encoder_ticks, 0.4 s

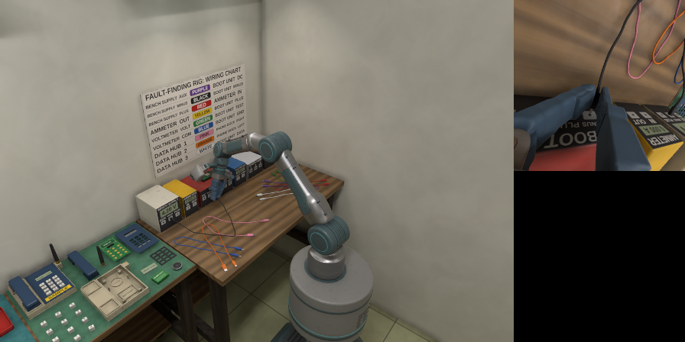R joints 7 41 77 22 66 -16, 674 8 53, 0 35 -94, 1 94 35, 9. Torso joints 23. Base. Camera -455 1008 1087, 56 -66 -51, -77 -64 -1
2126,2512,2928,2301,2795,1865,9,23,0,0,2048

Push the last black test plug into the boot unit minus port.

2125,2530,2897,2299,2807,1872,8,23,0,0,2048
